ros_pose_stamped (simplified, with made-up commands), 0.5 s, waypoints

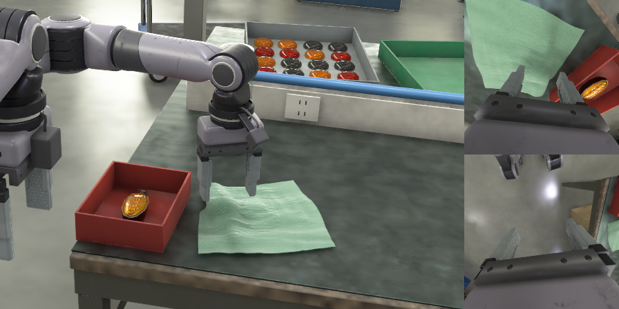R 339 37 978, 0 0 -100, 0 100 0, 94. L 505 440 824, 2 1 -100, -90 -44 -2, 66. Camera 668 -635 1441, -13 88 -45, 98 18 6
right_pose: {position: {x: 0.3391, y: 0.0372, z: 0.9780}, orientation: {x: 0.000, y: -1.000, z: 0.000, w: 0.000}}
right_gripper: {position: 0.0940}
left_pose: {position: {x: 0.5049, y: 0.4400, z: 0.8236}, orientation: {x: -0.847, y: 0.531, z: -0.003, w: 0.009}}
left_gripper: {position: 0.0662}

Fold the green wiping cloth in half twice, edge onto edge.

right_pose: {position: {x: 0.3389, y: 0.0372, z: 0.9779}, orientation: {x: 0.000, y: -1.000, z: 0.000, w: 0.000}}
left_pose: {position: {x: 0.4966, y: 0.4225, z: 0.8239}, orientation: {x: -0.841, y: 0.541, z: -0.003, w: 0.004}}
left_gripper: {position: 0.0632}
